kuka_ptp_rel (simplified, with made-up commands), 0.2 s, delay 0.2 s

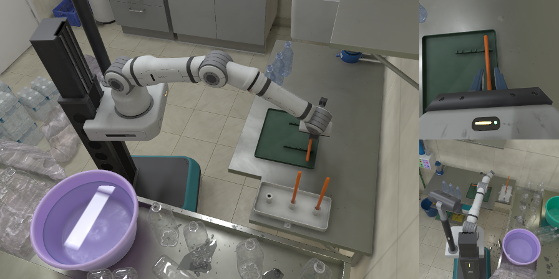R joints 17 68 49 33 68 73, 789 -103 831, 12 48 -87, 97 -24 0, 23. Torso joints 478. Camera 526 -988 1892, -10 62 -78, 99 7 -8

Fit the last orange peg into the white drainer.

PTP_REL {A1 -0.69, A2 0.66, A3 0.83, A4 0.48, A5 -1.58, A6 -0.34}
